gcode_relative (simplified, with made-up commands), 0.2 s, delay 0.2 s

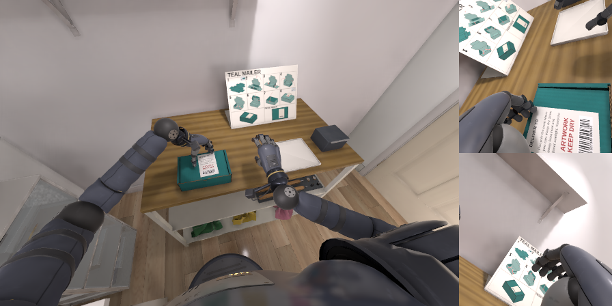R 490 -218 966, 82 -2 -57, 57 -1 82, 60, tips 15 9 124, 21 84 126, 4 85 125, -13 85 122, -27 87 109. L 550 -7 908, -11 1 -99, -62 78 7, 86, tips 15 3 124, 21 -97 125, 3 -98 126, -13 -97 122, -27 -94 107. Base. Head -14 50. Camera 123 -18 1423, 63 -16 -76, -24 -97 0

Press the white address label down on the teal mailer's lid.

T1 G91 G1 X0.0 Y0.0 Z0.0 A0.0 B0.0 C0.0 S60.4
T2 G91 G1 X-6.1 Y15.5 Z14.3 A0.0 B0.0 C0.0 S96.0
T2 M100 (middle) -0.1 9.2 2.4
T2 M100 (ring) 0.0 -1.1 0.2
T2 M100 (little) 0.3 -1.5 -0.9
